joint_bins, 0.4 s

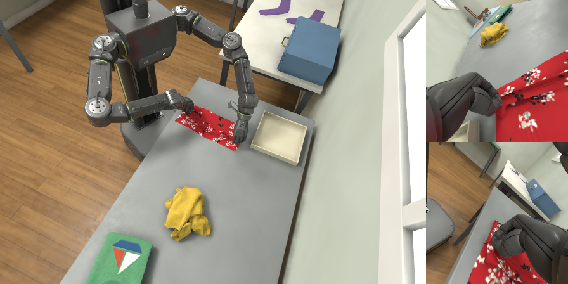R joints 78 42 -91 118 95 -52 -32, 381 -24 825, 0 1 -100, -19 98 1, 0, tips 13 42 101, 18 48 106, 4 47 105, -11 43 103, -23 43 92. L joints 91 17 -112 53 124 -40 -33, 670 54 826, 0 0 -100, -57 82 0, 0, tips 13 -41 100, 14 -52 105, 4 -47 104, -10 -44 102, -24 -45 92. Torso joints 624. Base. Camera 1002 -534 1797, -34 43 -84, 68 73 10

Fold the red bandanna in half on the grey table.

147 112 138 136 134 119 159 0 128 128 128 128 128 128 128 128 128 128 128 128 128 128 128 155 158 120 166 132 122 134 0 128 128 128 128 128 128 128 128 128 128 128 128 128 128 128 128 128 128 128
